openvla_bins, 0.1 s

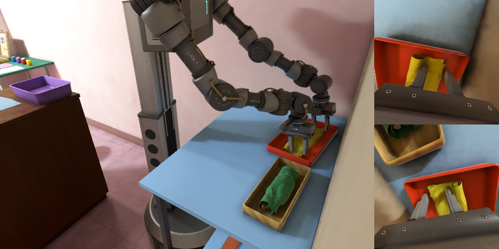R 460 105 958, 19 91 37, -68 -15 72, 42. L 632 12 1102, 19 91 37, 68 15 -72, 42. Base. Camera 623, -7 -87 -49

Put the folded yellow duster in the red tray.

128 128 128 128 128 128 98 128 128 128 128 128 128 97 128 128 128
